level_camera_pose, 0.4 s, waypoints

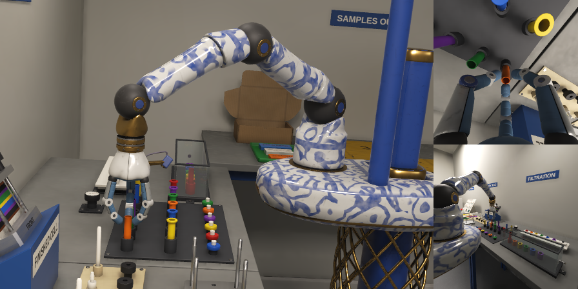R -160 435 1221, 1 100 1, 5 1 -100, 22, tips 0 -18 147, 17 10 147, -17 10 147. Base. Camera 512, 2 21 98, 100 -7 0
R460609555501600501505501400022t500500500i500500500m500500500 B500500500

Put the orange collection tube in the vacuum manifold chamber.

R460609555501600501505501400000t500509498i491495497m510495497
